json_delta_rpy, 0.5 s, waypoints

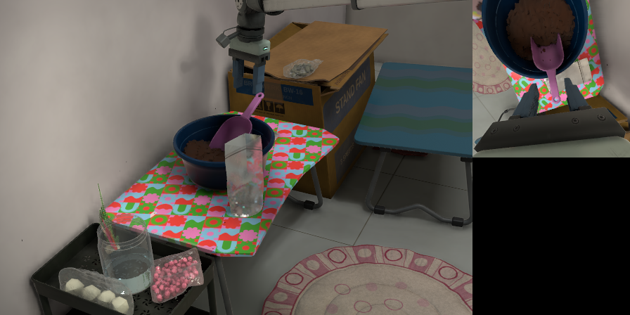R 806 -749 464, 7 9 -99, 91 -40 3, 51. Camera 433 659 1120, 24 -82 -51, -97 -25 -6

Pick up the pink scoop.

{"arm": {"position": {"x": -8.4, "y": -24.7, "z": -43.2}, "rotation": {"roll": 1.8, "pitch": -0.6, "yaw": 1.1}, "grip": 0.44}}
